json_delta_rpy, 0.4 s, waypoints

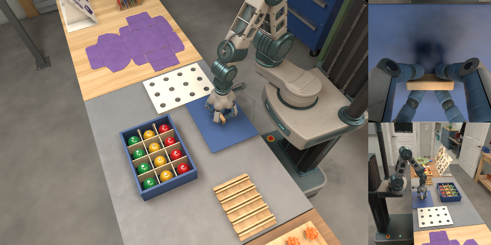R 352 -84 33, 0 0 -100, 66 75 0, 32, tips 0 -25 157, 25 0 157, 0 26 157, -23 0 158. Base. Camera 662 509 931, -14 -56 -82, -94 33 -7

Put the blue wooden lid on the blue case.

{"arm": {"position": {"x": -0.1, "y": 0.0, "z": 0.0}, "grip": 0.14, "thumb": {"thumb_x": 0.0, "thumb_y": 4.1, "thumb_z": -0.9}, "index": {"index_x": -4.9, "index_y": 0.0, "index_z": -1.2}, "middle": {"middle_x": 0.0, "middle_y": -8.4, "middle_z": -1.5}, "ring": {"ring_x": 5.4, "ring_y": 0.0, "ring_z": -2.2}}}
